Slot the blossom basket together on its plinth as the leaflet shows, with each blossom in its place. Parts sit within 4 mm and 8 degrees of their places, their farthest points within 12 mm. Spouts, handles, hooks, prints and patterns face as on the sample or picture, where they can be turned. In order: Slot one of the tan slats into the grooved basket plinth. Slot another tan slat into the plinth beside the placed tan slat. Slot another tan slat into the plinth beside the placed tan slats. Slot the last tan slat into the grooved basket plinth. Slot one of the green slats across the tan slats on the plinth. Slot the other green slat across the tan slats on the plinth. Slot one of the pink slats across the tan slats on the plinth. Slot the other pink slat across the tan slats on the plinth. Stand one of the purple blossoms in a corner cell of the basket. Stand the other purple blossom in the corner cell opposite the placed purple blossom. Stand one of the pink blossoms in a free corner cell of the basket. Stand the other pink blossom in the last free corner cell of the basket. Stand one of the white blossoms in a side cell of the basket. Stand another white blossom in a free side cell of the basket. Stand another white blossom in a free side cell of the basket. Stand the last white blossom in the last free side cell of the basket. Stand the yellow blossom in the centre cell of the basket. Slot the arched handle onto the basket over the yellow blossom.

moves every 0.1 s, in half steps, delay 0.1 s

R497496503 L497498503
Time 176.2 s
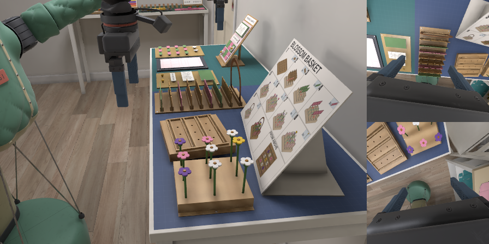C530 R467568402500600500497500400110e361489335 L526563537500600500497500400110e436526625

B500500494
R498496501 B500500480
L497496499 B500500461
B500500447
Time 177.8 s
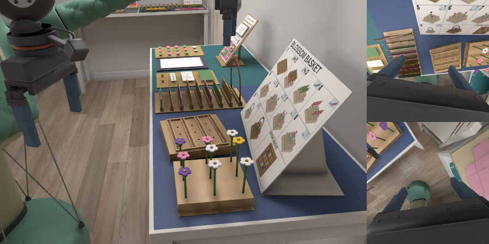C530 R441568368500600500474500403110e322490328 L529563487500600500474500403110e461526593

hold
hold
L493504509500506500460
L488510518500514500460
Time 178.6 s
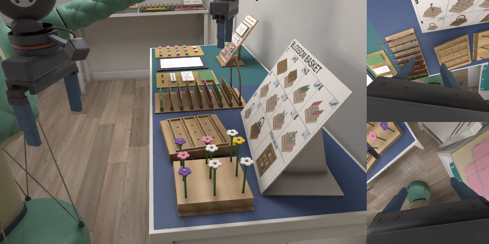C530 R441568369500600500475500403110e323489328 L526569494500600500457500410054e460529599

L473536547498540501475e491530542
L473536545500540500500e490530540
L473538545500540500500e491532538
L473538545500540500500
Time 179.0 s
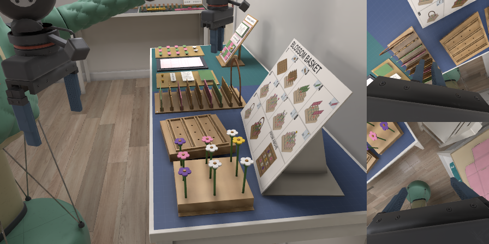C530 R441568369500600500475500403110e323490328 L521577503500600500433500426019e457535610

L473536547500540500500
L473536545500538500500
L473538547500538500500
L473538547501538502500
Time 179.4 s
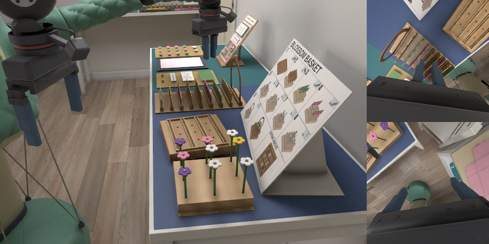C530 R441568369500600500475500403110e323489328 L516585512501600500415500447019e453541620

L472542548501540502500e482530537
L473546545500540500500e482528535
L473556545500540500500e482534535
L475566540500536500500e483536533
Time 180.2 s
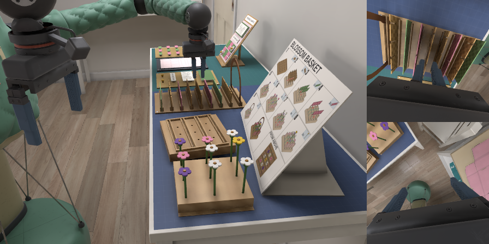C530 R441568369500600500475500403110e323490328 L507609527500600500401500490019e445553636

hold
L497500499
L497496499
hold
hold
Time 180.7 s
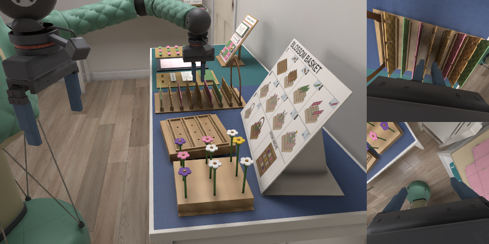C530 R441568369500600500475500403110e323490328 L507611527500600500400500490019e444555637

hold
L497494499
hold
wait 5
L498508501
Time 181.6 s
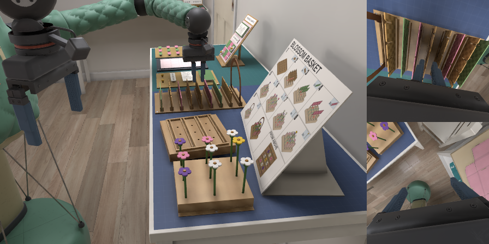C530 R441568369500600500475500403110e323490328 L507611527500600500400500490019e445555637

L498520501
L498534501
L498538501
L498532501
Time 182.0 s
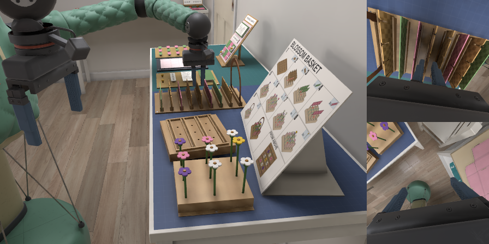C530 R441568369500600500475500403110e323490328 L507616527500600500400500490019e445556637

L498522501
hold
hold
L498496501
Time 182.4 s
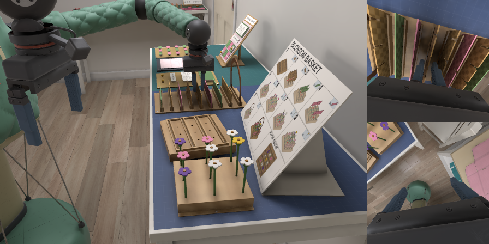C530 R441568369500600500475500403110e323490328 L507621527500600500400500490019e445559637

L498498501500500500481
hold
hold
hold
hold
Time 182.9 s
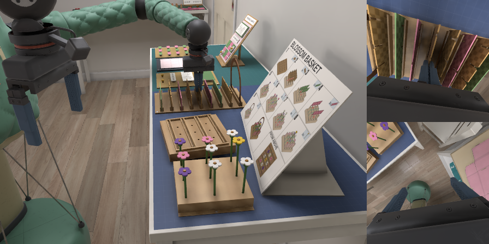C530 R441568369500600500475500403110e323490328 L507621527500600500400500490001e445559637

hold
L498480501e504490494
L499462496e505482491
L502444482
L504442462500498500500
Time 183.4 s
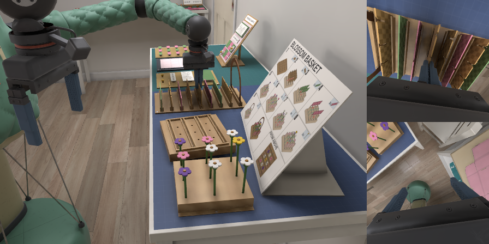C530 R441568369500600500475500403110e323490328 L507616526500600500400500490001e445557637

L511448429500496500500
L515460402500496500500e558476413
L519472385500494500500e563476398
L520478382500494500500e563484392
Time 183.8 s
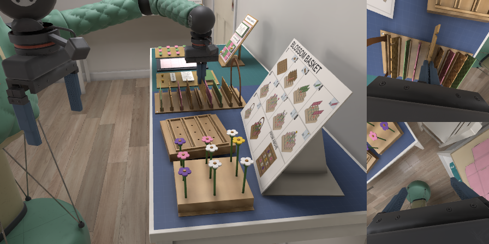C530 R441568369500600500475500403110e323490328 L510607511500600500401500488001e452552626

L518482383500494500500e557488389
L517482386500494500500e552488387
L517482386499494498500e548494387
L519484385499494498500e544498384
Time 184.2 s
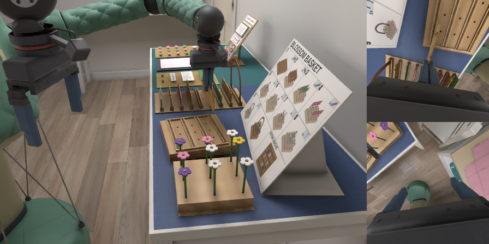C530 R441568369500600500475500403110e323490328 L514604487499600500401499483001e463547605

L519492385e539500381
L517504396499496498500e532506391
L512522422499496498500e525516415
L508534456e517520444
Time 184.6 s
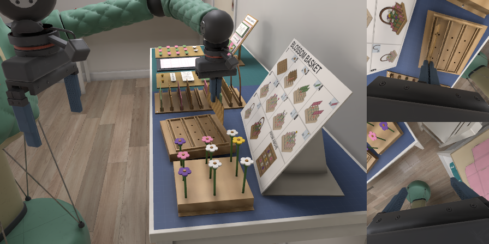C530 R441568369500600500475500403110e323490328 L518604464500600500402500480001e470546583

L502534484e511526472
L499522498e507522484
hold
L499502503
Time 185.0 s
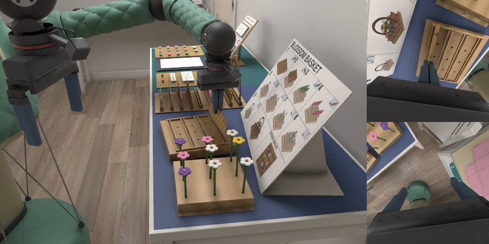C530 R441568369500600500475500403110e323489328 L519610460500600500402500479001e472549578

hold
hold
hold
hold
hold
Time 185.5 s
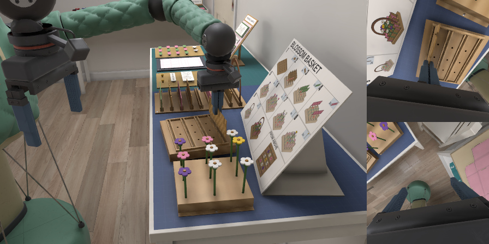C530 R441568369500600500475500403110e323490328 L519610460500600500402500479001e472549577

L498498505
hold
hold
L499496503
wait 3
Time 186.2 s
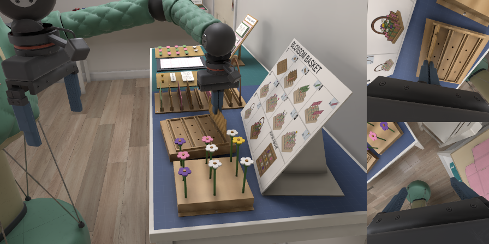C530 R441568369500600500475500403110e323490328 L519610460500600500402500479001e472549578

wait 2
L499502503
L498508501
L500512500
L500512500
L498512501
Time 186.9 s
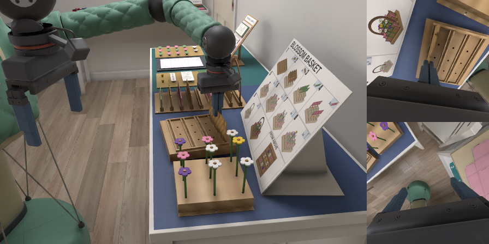C530 R441568369500600500475500403110e323490328 L519612460500600500402500479001e472550578

L498512501
L499510503
L499508503
hold
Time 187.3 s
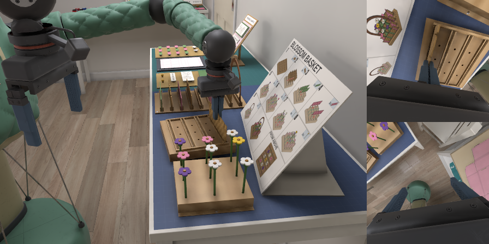C530 R441568369500600500475500403110e323489328 L519615460501600500402500479001e472552578

hold
L499502503
hold
L499498503
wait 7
L499496503500500500518
hold
hold
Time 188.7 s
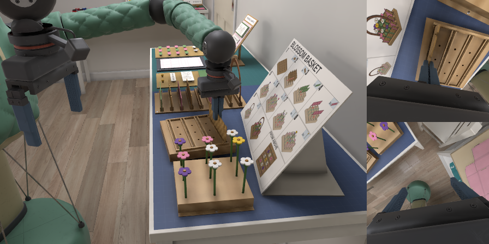C530 R441568369500600500475500403110e323490328 L519615460500600500402500479001e472552578

hold
hold
L496488501
L498472501
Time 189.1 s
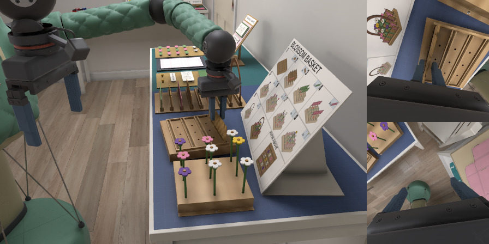C530 R441568369500600500475500403110e323490328 L519615460500600500402500479019e472552578

L497454508
L493442520
L481448550500502500500e489484537
L471464585500504500500e480490570
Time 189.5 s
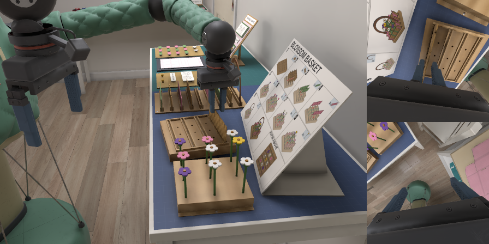C530 R441568369500600500475500403110e323490328 L518607461500600500402501479019e471549579

L465478608500506500500e472496593
L463488618e467506601
L463496618501506502500e464514600
L462498616501506502500e461518597
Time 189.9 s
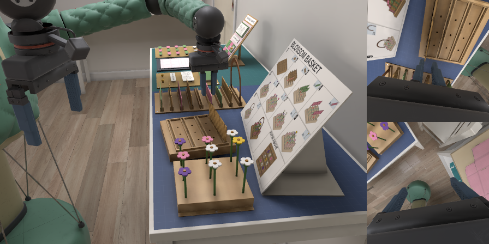C530 R441568369500600500475500403110e323490328 L512603481501600500402501482019e465547599

L462498616501506502500e455514597
L462498616500506500500e449514595
L462500616500506500500e445518595
L463508613501506502500e445522588
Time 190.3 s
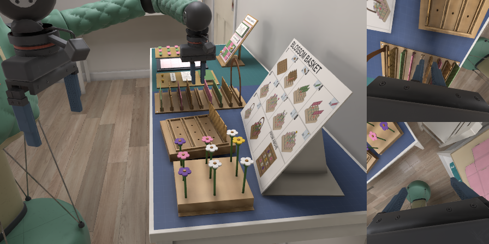C530 R441568369500600500475500403110e323490328 L505603504501600500401501487019e455549621

L468520599501504502500
L475532574
L483536545500502500500
L493528520
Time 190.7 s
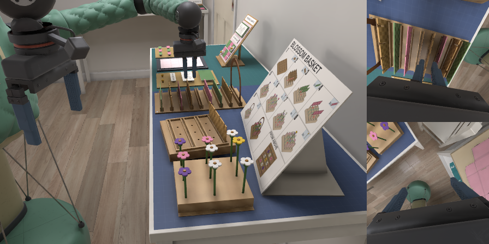C530 R441568369500600500475500403110e323490328 L499607524500600500401500490019e444553638

L497514503
hold
L497498499
hold
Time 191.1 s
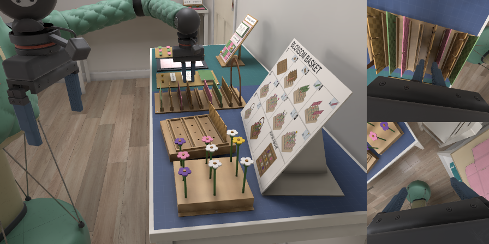C530 R441568369500600500475500403110e323490328 L498611527500600500400500490019e442556640

hold
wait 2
L499498496
hold
hold
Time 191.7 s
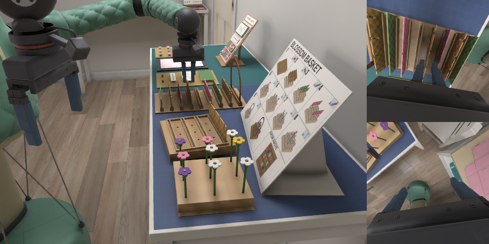C530 R441568369500600500475500403110e323490328 L498611526500600500400500490019e442556640

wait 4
L497508499
L499520498
L500534500
L498538501e508512493
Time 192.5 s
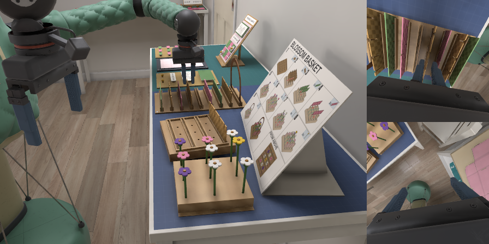C530 R441568369500600500475500403110e323490328 L498613526500600500400500490019e443557640

L498532501e509508490
L498520501
L498508501
hold
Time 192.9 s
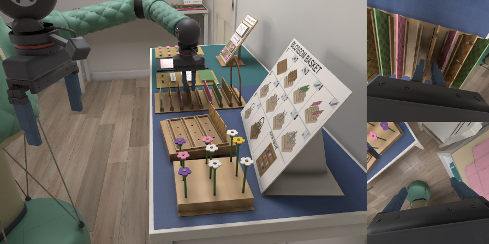C530 R441568369500600500475500403110e323489328 L498620526500600500400500490019e443558639

L497498499
L497498499500500500481
hold
hold
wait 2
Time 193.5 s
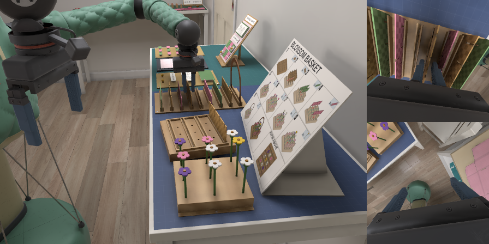C530 R441568369500600500475500403110e323490328 L498621526500600500400500490019e443558639

hold
hold
hold
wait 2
L498482501
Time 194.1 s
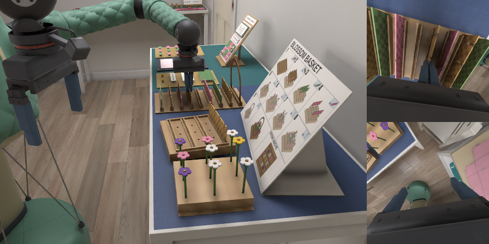C530 R441568369500600500475500403110e323489328 L498621526500600500400500490001e443558639

L498466501
L500450489
L501446476
L506450444500498500500e539474446
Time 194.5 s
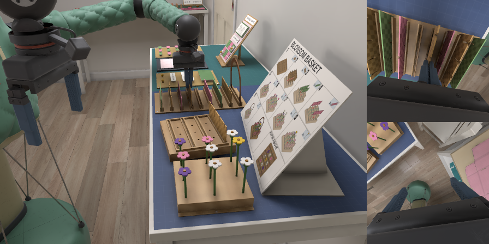C530 R441568369500600500475500403110e323490328 L498615525500600500400500490001e443557639

L512460416500496500500e555474422
L513472396500494500500e564480406
L513478392500494500500e562480400
L514482393500494500500
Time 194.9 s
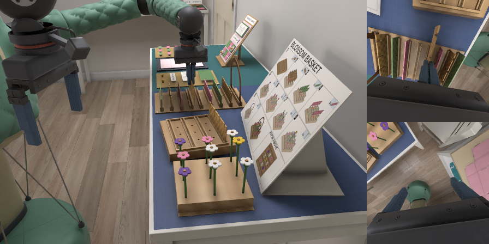C530 R441568369500600500475500403110e323489328 L501607510500600500401500488001e452552626

L514482393
L512484394499496498500
L514484393499494498500e546490394
L514486393500494500500e541488391
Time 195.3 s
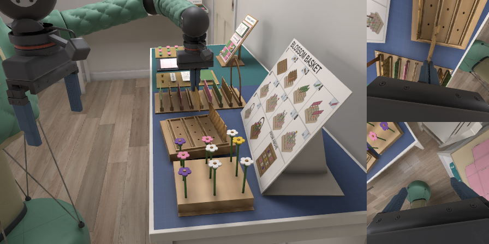C530 R441568369500600500475500403110e323490328 L503604488500600500401500484001e462548607

L515490395500496500500e537490391
L514498398500496500500
L512508409497496499500
L506524439497496499500
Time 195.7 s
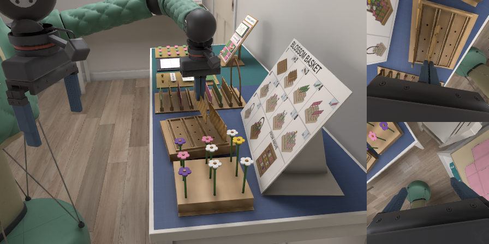C530 R441568369500600500475500403110e323490328 L507603466500600501402500481001e469545586

L503536469
L501532491
L500520500
L499508503
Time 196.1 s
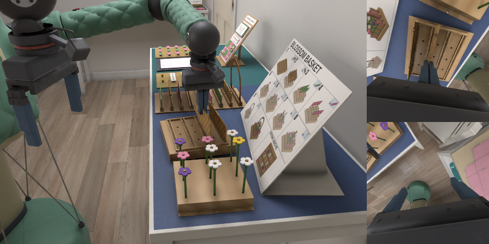C530 R441568369500600500475500403110e323489328 L508609457500600500402500479001e471549578

hold
hold
hold
hold
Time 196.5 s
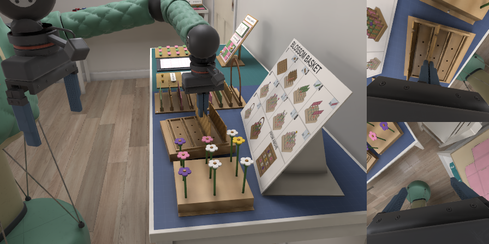C530 R441568369500600500475500403110e323490328 L508611456500600500402500479001e472550578

hold
L498496505
hold
hold
hold
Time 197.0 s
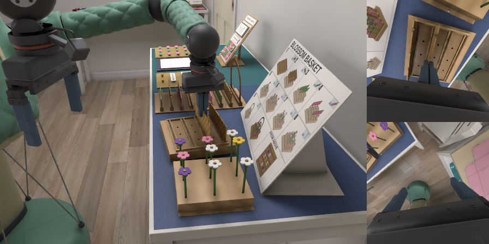C530 R441568369500600500475500403110e323490328 L508611457500600500402500479001e472550579

L499498503
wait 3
L497504503e503504490
L497512503
L499516503
L499514503
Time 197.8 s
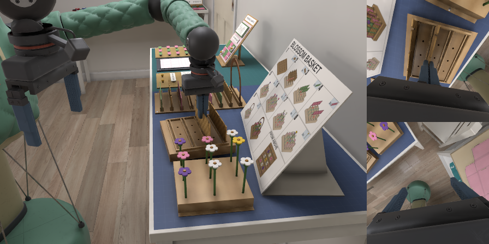C530 R441568369500600500475500403110e323490328 L508612457500600500402500479001e471550579

L499512503
L499510503
L499508503
hold
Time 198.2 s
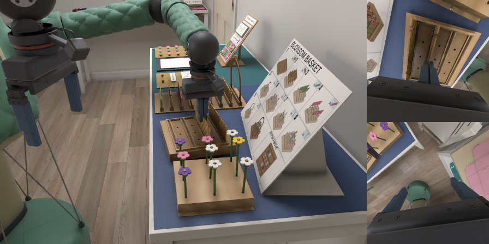C530 R441568369500600500475500403110e323490328 L508615457500600500402500479001e472551579

hold
L499498503
hold
hold
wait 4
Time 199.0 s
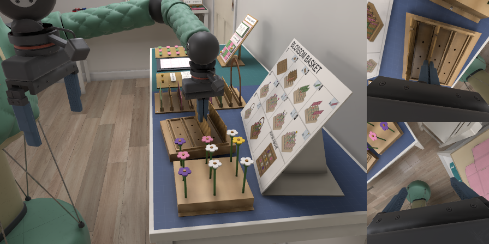C530 R441568369500600500475500403110e323490328 L508615457500600500402500479001e472552579

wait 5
L499498503500500500518
hold
hold
hold
L498494501
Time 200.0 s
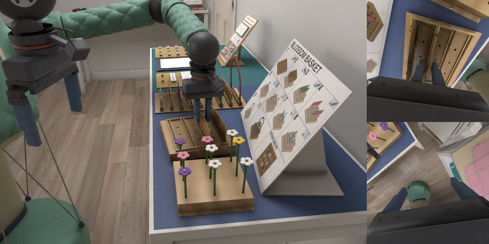C530 R441568369500600500475500403110e323490328 L508615457500600500402500479019e472552579

L498482501
L497470503
L495454510
L490446519500502500500
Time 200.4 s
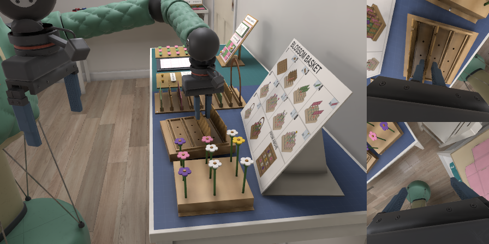C530 R441568369500600500475500403110e323490328 L508612457500600500402500479019e472551579

L480450547e489482532
L467464575500504500500e481488566
L461478597500504500500e475496583
L457490603500504500500
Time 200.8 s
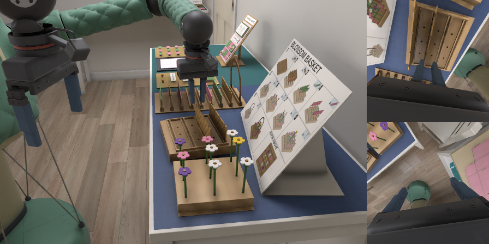C530 R441568369500600500475500403110e323490328 L503603468500600500402500481019e469546588

L457496603500504500500
L455496604501506502500
L457498603501506502500e460514589
L457498603500504500500e453510589
